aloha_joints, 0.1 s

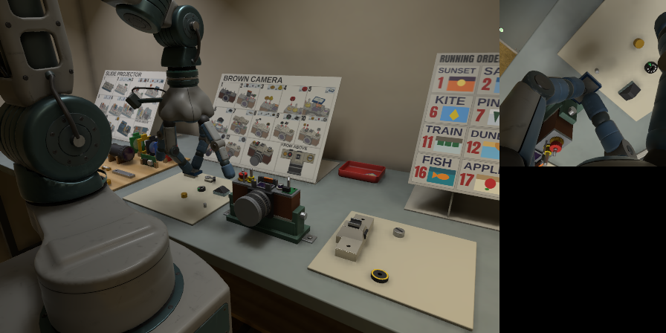R joints -76 76 -11 133 0 58 0, 347 162 125, 1 0 -100, 100 0 1, 4, tips 0 -11 157, 98 0 155, 0 12 158, -102 0 154. Torso joints 532. Base. Camera -90 -313 350, 75 56 -35, 59 -81 -3
[-1.329, 1.328, -0.197, 2.329, -0.003, 1.004, -0.001, 0.03, 0.000, -0.011, 0.157, 0.098, 0.000, 0.155, 0.000, 0.012, 0.158, -0.102, 0.000, 0.154, 0.532, 0.000, 0.000, 0.000]

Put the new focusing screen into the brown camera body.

[-1.229, 1.374, -0.238, 2.281, -0.004, 1.102, -0.155, 0.00, 0.000, 0.001, 0.151, 0.097, 0.000, 0.156, 0.000, -0.007, 0.146, -0.097, 0.000, 0.156, 0.532, 0.000, 0.000, 0.000]
